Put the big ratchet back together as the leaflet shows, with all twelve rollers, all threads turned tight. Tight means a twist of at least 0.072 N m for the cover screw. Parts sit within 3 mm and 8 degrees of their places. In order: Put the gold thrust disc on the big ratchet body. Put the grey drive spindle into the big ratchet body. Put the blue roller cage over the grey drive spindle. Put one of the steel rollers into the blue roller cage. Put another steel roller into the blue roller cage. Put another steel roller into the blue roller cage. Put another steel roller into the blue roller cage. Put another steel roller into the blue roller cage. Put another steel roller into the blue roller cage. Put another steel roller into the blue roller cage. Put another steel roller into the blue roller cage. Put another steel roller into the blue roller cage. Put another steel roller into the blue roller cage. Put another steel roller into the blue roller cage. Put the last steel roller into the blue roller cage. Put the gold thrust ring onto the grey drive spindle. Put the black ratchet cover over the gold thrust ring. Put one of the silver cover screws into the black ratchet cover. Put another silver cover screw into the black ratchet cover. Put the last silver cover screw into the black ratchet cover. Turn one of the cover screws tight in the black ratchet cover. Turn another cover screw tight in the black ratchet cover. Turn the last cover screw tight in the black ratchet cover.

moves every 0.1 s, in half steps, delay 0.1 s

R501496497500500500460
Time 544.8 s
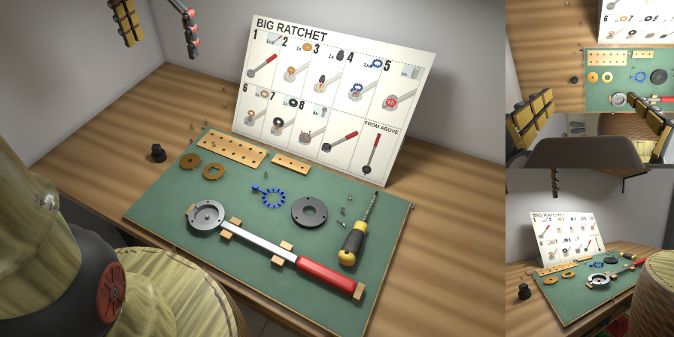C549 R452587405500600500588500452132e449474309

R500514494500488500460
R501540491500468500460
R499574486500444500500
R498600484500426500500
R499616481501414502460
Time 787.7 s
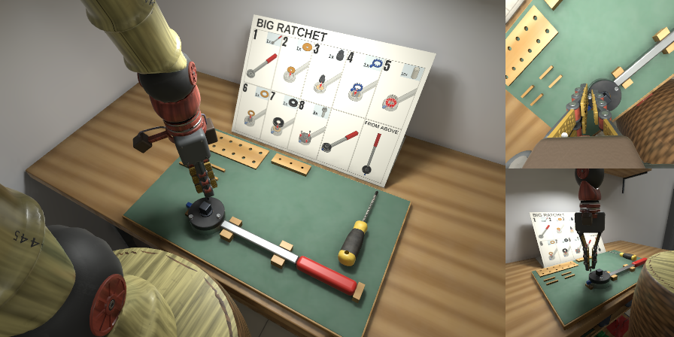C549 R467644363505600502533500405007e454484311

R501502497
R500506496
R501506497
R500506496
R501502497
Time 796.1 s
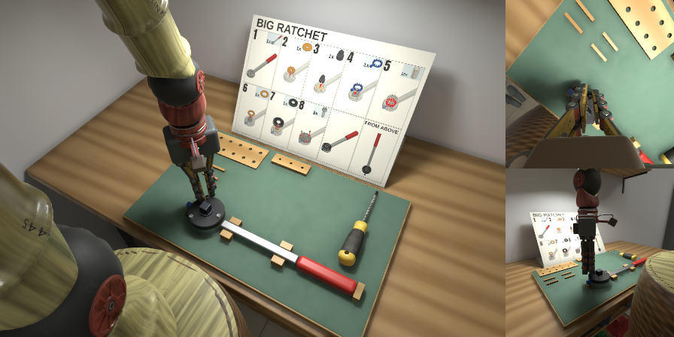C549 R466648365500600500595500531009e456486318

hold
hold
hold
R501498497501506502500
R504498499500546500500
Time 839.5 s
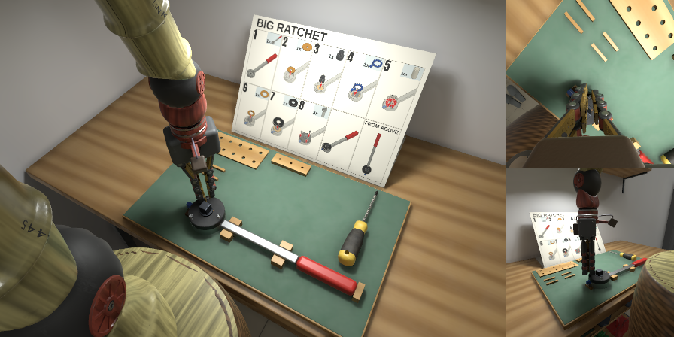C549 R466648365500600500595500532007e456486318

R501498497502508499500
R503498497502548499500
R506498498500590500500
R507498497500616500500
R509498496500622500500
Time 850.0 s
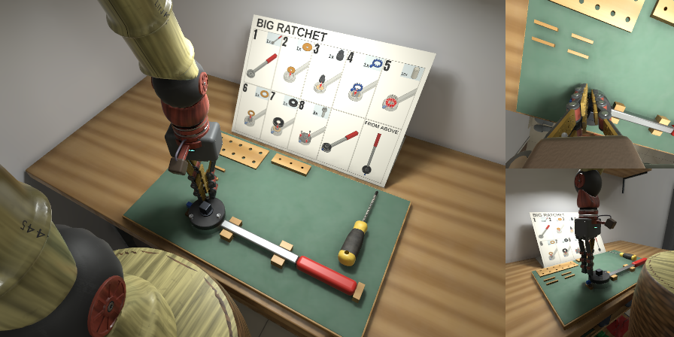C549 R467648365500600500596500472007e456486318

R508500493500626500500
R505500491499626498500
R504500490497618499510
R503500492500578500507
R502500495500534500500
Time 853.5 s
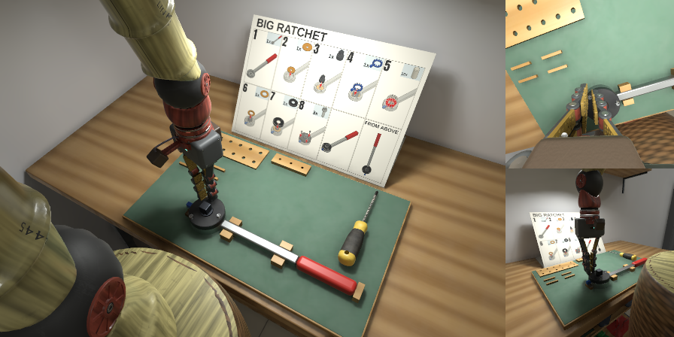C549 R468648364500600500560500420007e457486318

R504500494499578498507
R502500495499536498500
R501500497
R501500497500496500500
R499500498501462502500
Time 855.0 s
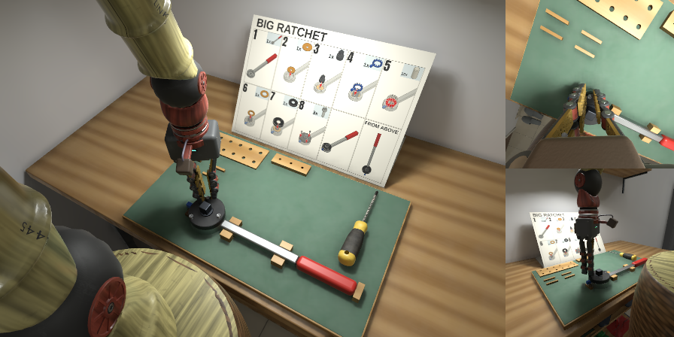C549 R467648364500600500600500501014e456486318

hold
R501502497500500500493
R501502497500500500493
R501502497500500500493
hold
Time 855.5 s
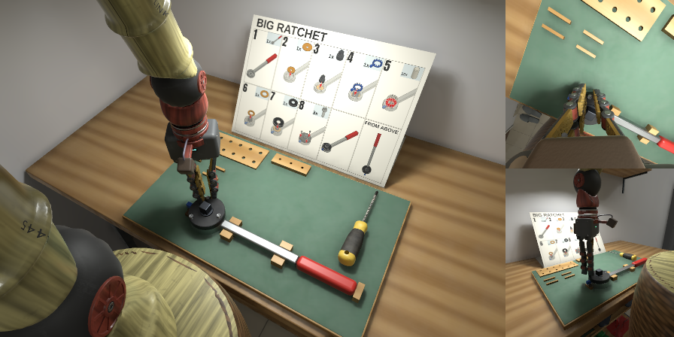C549 R467648365500600499600500502014e456486318

hold
R501502497502502499487
hold
hold
hold
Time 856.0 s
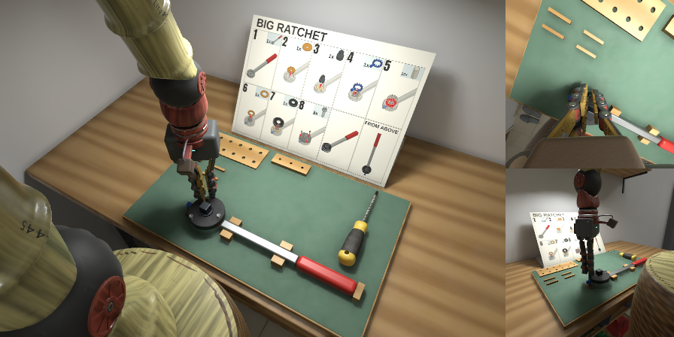C549 R467648364500600500600500502008e456486318

hold
R502500499500508500500
R504500499500542500500
R506502498500580500500
R507502497502602499500
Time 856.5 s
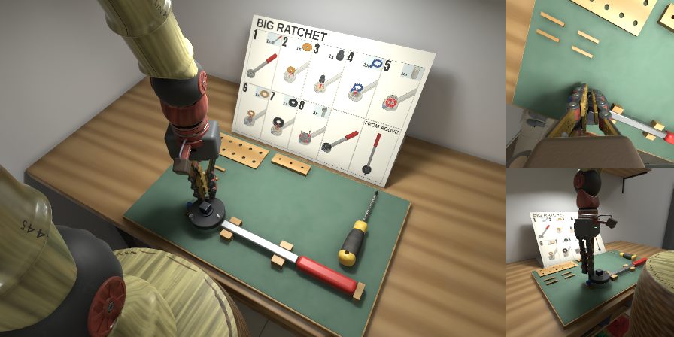C549 R467648365500600499599500485007e456487318

R507500495502606499500
R506500493502608499500
R506500493500602500510
R502500495500568500506
hold
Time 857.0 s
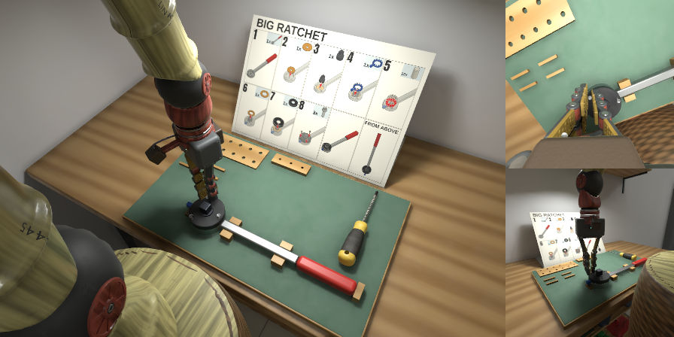C549 R468648364500600500554500416007e457486318

hold
R501502497500504500500
R500502496
R500502496500496500500
R499502498500462500500
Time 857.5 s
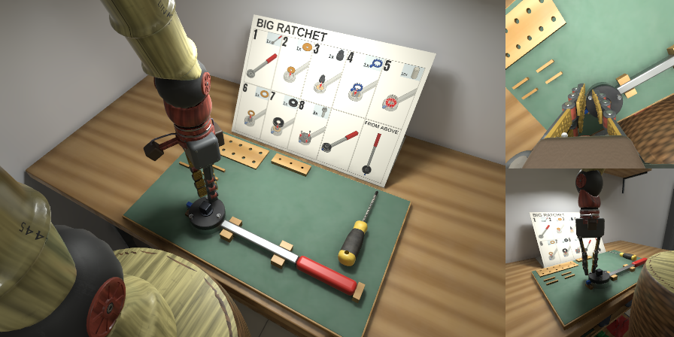C549 R468648364500600500549500413017e457486318

R497502499501424502500
R497502497500402500500
R496502500500396500500
R494502500500396500500
R494504496499402503486
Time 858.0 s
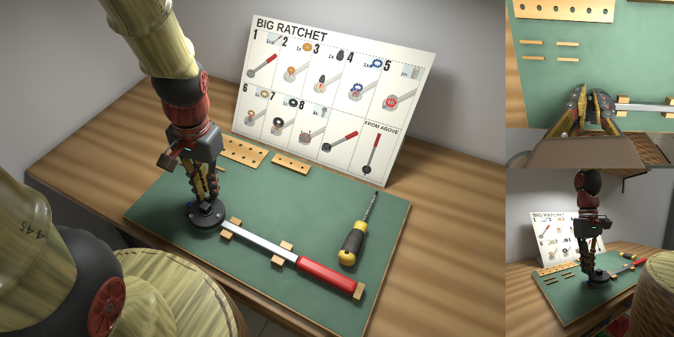C549 R467648365500600500593500465014e456486318

R497502493500436500500
R500502494500472500500
hold
R501502497
hold
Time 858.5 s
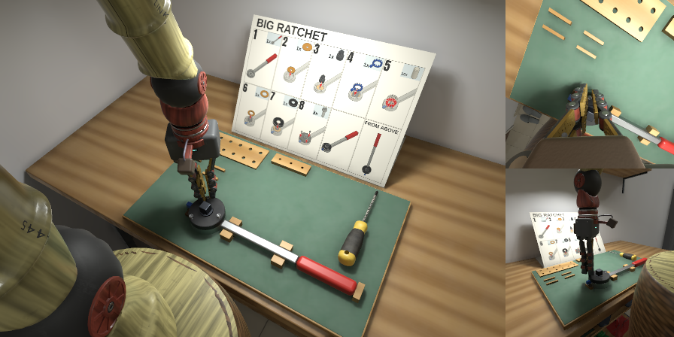C549 R467648365500600500600500502008e456486318

hold
hold
R501502497500508500500
R503502497500538500500
R505502496500574500500
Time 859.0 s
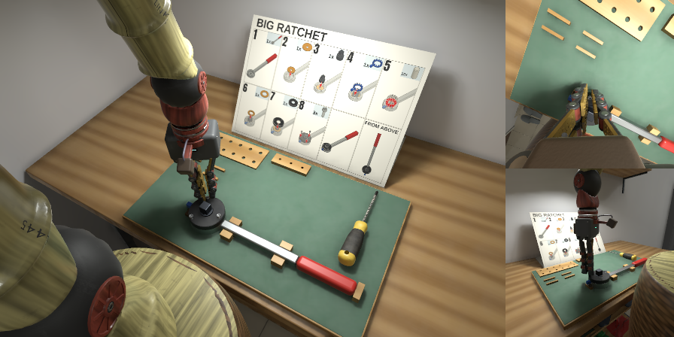C549 R467648365500600500600500499007e456487318

R507502495502596499500
R506500493502602499500
R506500493500602500500
R503502492500594500500
R502500493500562500500
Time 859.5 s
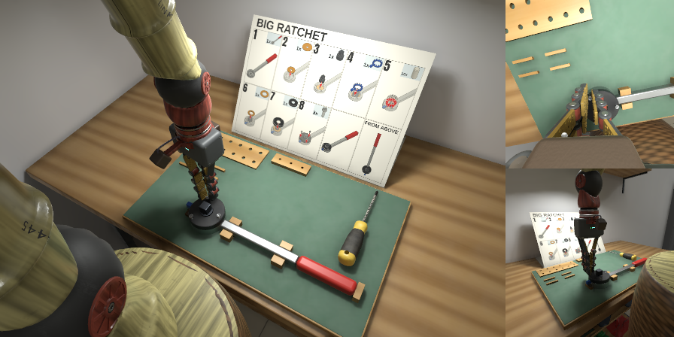C549 R468648365500600500569500428007e457486318

R500500494500528500500
hold
hold
R498500494500502500510
hold
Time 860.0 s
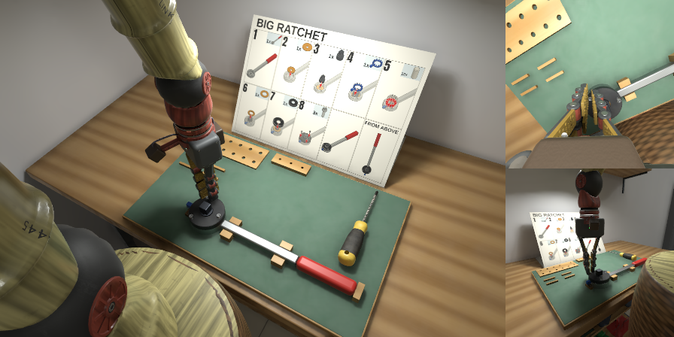C549 R469648364500600500555500416006e457486318

hold
hold
hold
hold
R497498493
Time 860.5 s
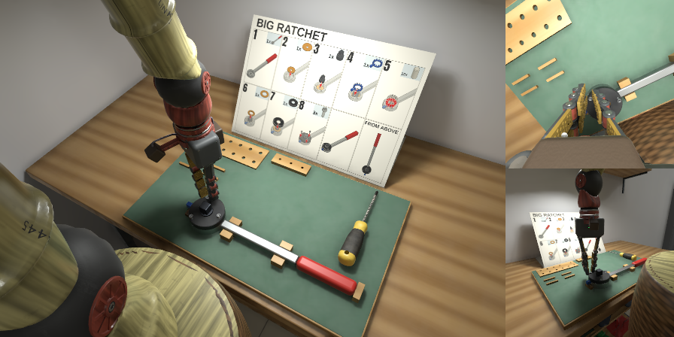C549 R469648365501600500555500416015e457486318

R498482490
R501466487499496503500
R502464484499470503500
R506474489501440502500
R506488489500418500500
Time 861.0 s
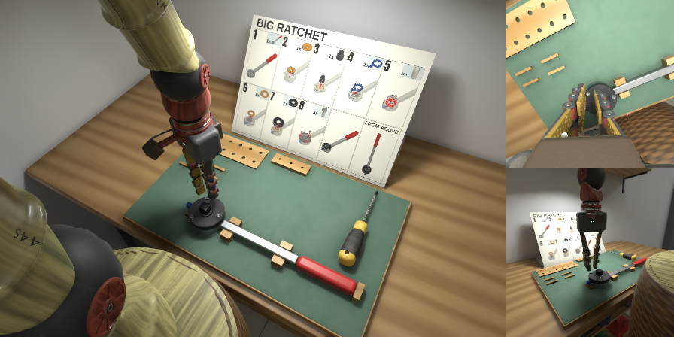C549 R468643362500600500565500424016e456484313

R506490493500410500500
R505492491500408500500
R506490489500406500500
R506490487500406500500
R506490487500406500500
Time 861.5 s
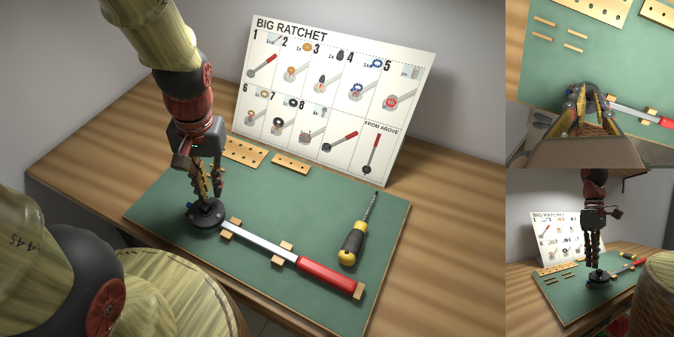C549 R470642361500600500600500493016e456483310

R506490487500408500500
R507490486500408500500
R507490486500406500500
R507490484500406500500
R505490485500408500500
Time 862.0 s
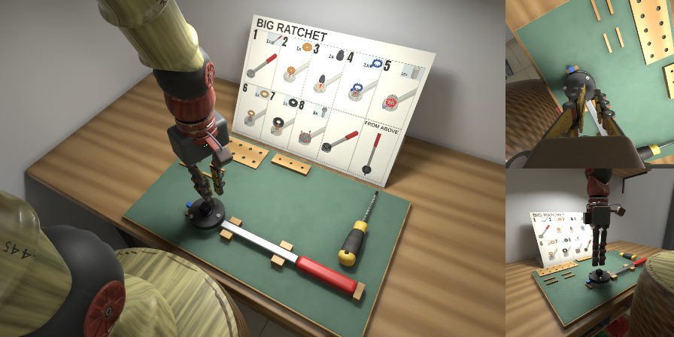C549 R471640358500600500574500567016e456481306

R505490485500408500500
R506492487500406500500
R506492487500406500500
R506494487500406500500
R506494489500408500500
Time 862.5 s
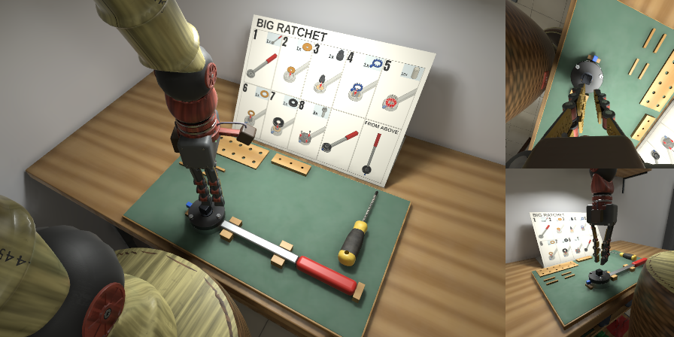C549 R473638355500600500503500600016e455480303

R506496489500408500500
R504498490500408500500
R505506485500418500500
R505516485500432500500
R506532487500460500500
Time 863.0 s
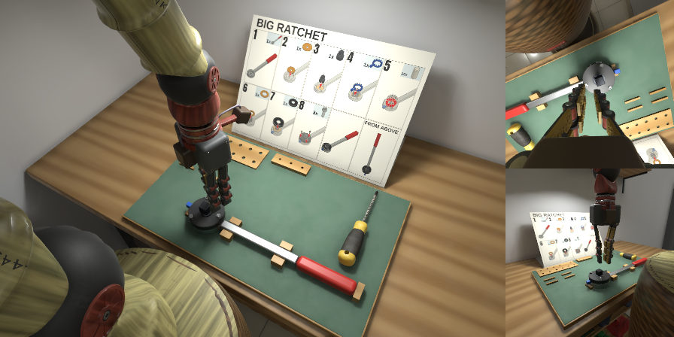C549 R474639353500600500433500575016e455480302

R503542492500484500500
R502532495
hold
hold
hold
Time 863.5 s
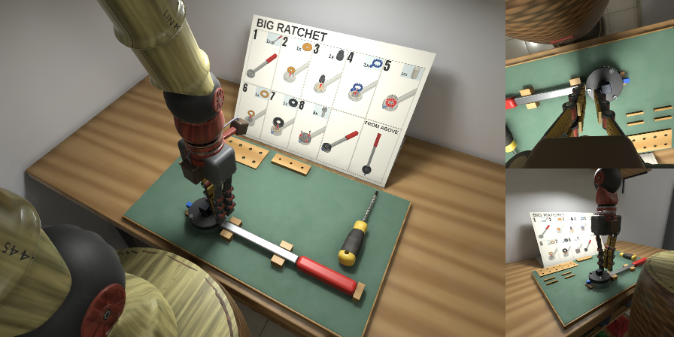C549 R474646352500600500425500566016e458483308

hold
hold
hold
hold
R501498497
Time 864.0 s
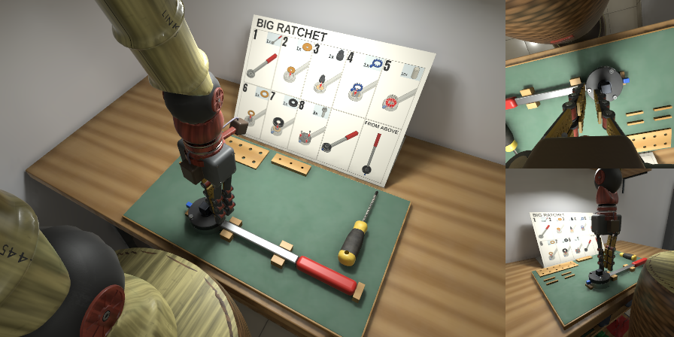C549 R474646351500600500425500566016e458483308

R502500499
R502502499
R501504497
R501506497
R501506497500500500484
R501504497
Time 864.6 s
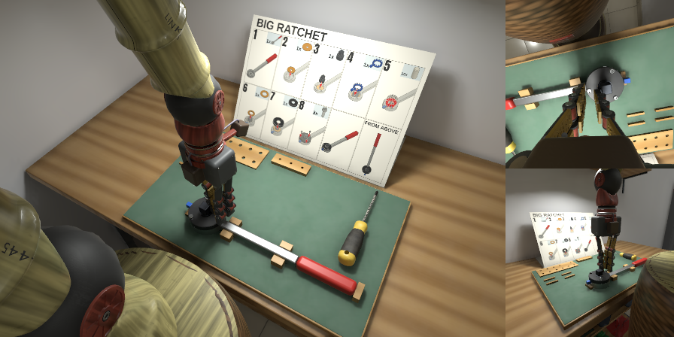C549 R475647352500600500425500566016e459484310

hold
hold
hold
hold
hold
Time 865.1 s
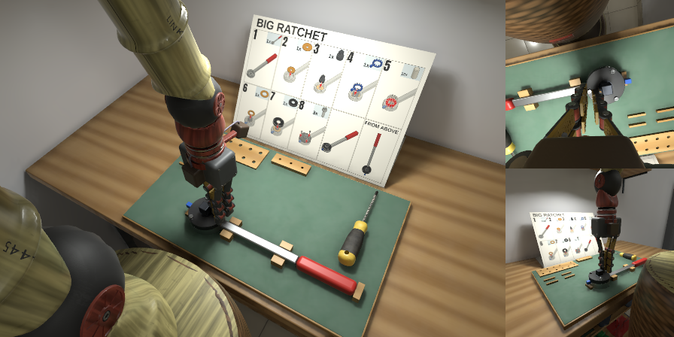C549 R475648352500600500425500566009e459484310

hold
hold
hold
R501496497501508502500
R502496495500546500500
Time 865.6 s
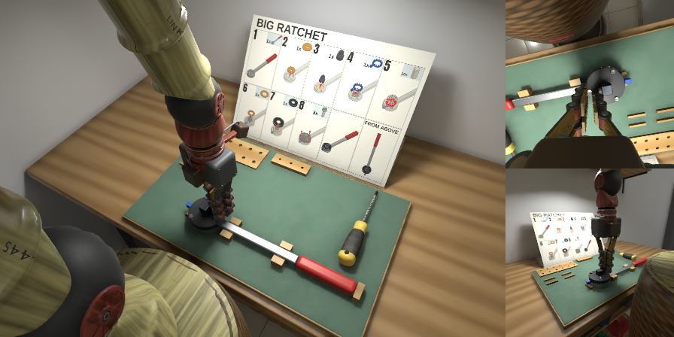C549 R475648352500600500425500566007e459484310

R504496494500590500500
R503496492500616500500
R503496490500622500500
R501496491499622498500
R499496492499624498500
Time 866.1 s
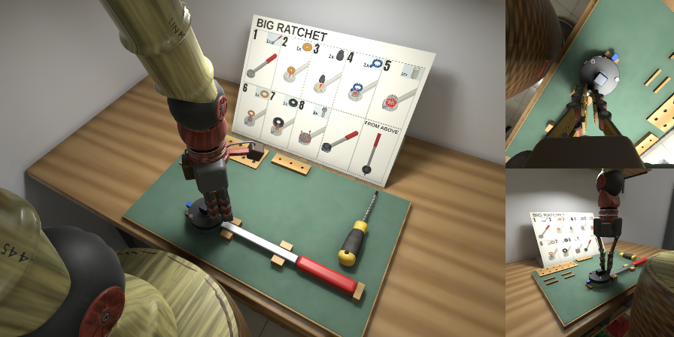C549 R475648350500600500498500600007e459484310

R499496492500624500500
R497496493500614500510
R498496494500576500506
hold
hold
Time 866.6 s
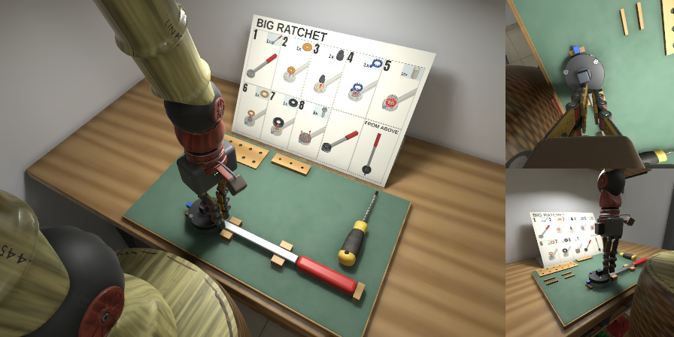C549 R475648349500600500575500566010e459484309

hold
hold
R501498497
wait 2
R502496499500454500500
R503496501500406500500
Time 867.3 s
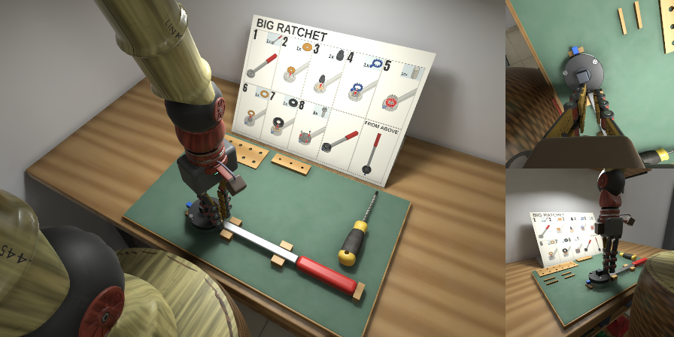C549 R475648349500600500575500566014e459484309

R503498503501378502500
R501498504501378502500
R501498504500378500500
R500498504500376500500
R497498503501376502500
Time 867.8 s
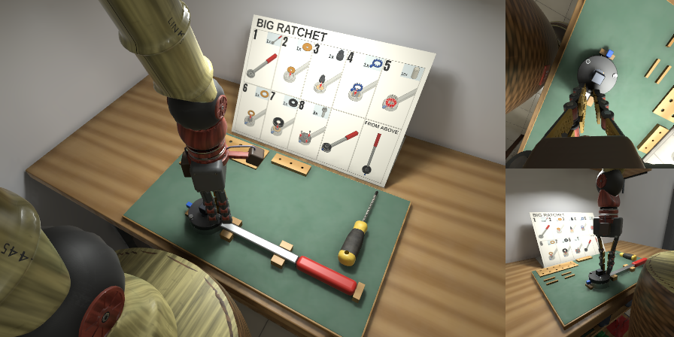C549 R475648350500600500491500600014e459484310

R497496503501386502486
R498496501502426499500
R500498500502468499500
hold
hold
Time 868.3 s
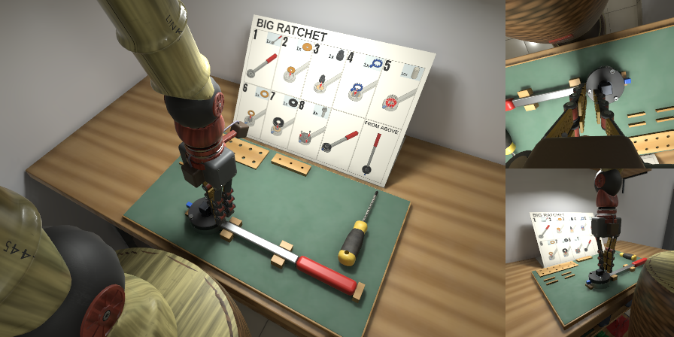C549 R474648352500600500425500566013e459484310

R501496497
hold
hold
hold
hold
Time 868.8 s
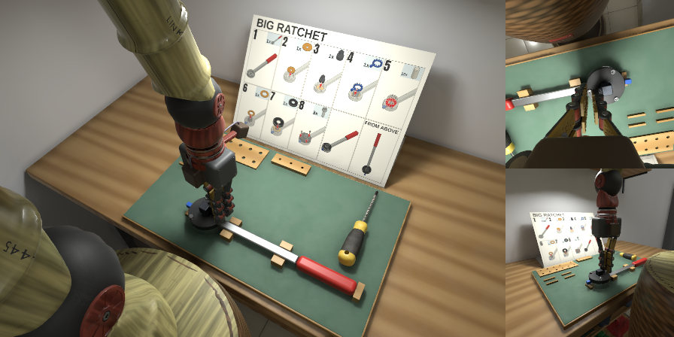C549 R475648352500600500425500566008e459484310

R501496497500508500500
R503496497500548500500
R504496494500592500500
R503496492500616500500
R503496490500622500500
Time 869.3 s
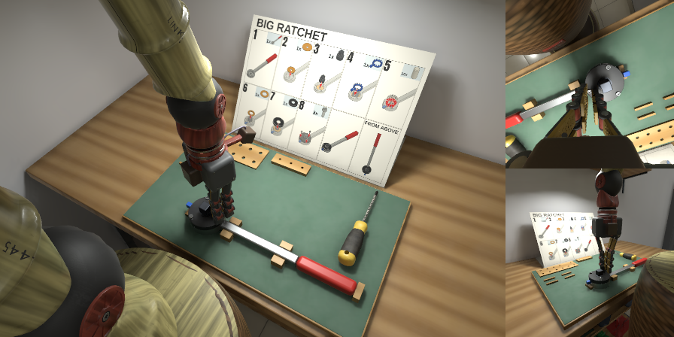C549 R475648351500600500448500585007e459484310

R501496491500622500500
R499496492500622500500
R497496493499622498500
R497496493500616500510
R498496494500576500506
